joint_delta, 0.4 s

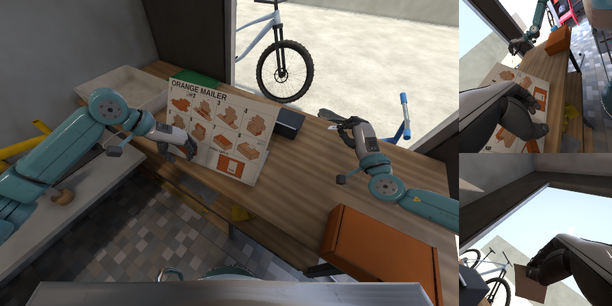R joints 20 70 -50 108 -70 -46 134, 542 -367 202, 87 3 -49, 49 1 87, 0, tips 15 39 124, 22 50 126, 5 53 124. L joints 48 42 -40 109 79 -79 -29, 440 149 177, 0 0 -100, -22 97 0, 31, tips 15 -24 125, 21 -70 125, 4 -70 125. Torso joints 347. Base. Head 0 52. Camera 131 1 596, 62 0 -79, 0 -100 0

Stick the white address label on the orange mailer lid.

R499501500502500499499500t501506498i500497498m500498499 L499502501502500500501501t500500500i500500500m499500500 B452433381
